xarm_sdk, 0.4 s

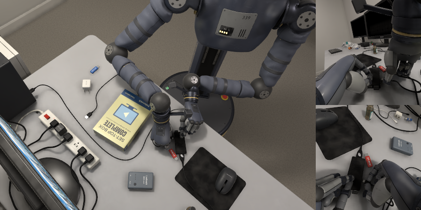R 466 -166 2, -29 27 -92, 95 -5 -32, 0, tips 17 35 107, 19 54 109, 7 44 64, -10 42 57, -22 41 52. L 449 -119 23, 64 -25 -73, -72 -52 -45, 0, tips 16 -46 119, 18 -54 126, 7 -44 66, -10 -42 59, -22 -41 53. Base. Camera 880 -230 1028, -48 0 -88, -14 99 7
right.set_servo_cartesian([466.3, -166.1, 2.0, -161.0, -13.9, 82.3])
right.set_gripper_position(0)
right.move_thumb(17.3, 34.6, 107.2)
right.move_index(18.6, 54.5, 108.6)
right.move_middle(6.6, 44.4, 64.3)
right.move_ring(-10.2, 42.4, 57.5)
right.move_little(-21.7, 41.1, 52.0)
left.set_servo_cartesian([448.8, -118.8, 22.5, -147.9, -31.0, -72.1])
left.set_gripper_position(0)
left.move_thumb(15.8, -45.6, 119.0)
left.move_index(18.4, -54.4, 125.8)
left.move_middle(6.6, -44.3, 66.2)
left.move_ring(-9.9, -41.9, 58.9)
left.move_little(-21.8, -40.8, 53.4)
base.move(0.0, 0.0, 0.0)

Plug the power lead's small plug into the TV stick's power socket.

right.set_servo_cartesian([466.1, -166.2, 0.6, -160.8, -13.8, 82.4])
right.move_thumb(18.3, 43.6, 102.2)
right.move_index(20.6, 46.5, 103.6)
right.move_middle(6.5, 45.4, 62.8)
right.move_ring(-10.3, 43.4, 56.0)
right.move_little(-21.7, 42.1, 51.0)
left.set_servo_cartesian([448.9, -118.8, 23.1, -148.1, -30.9, -72.0])
left.set_gripper_position(18)
left.move_thumb(14.9, -29.7, 121.9)
left.move_index(17.8, -58.3, 127.6)
left.move_middle(6.6, -43.3, 74.7)
left.move_ring(-10.3, -40.5, 66.3)
left.move_little(-21.0, -39.1, 60.1)
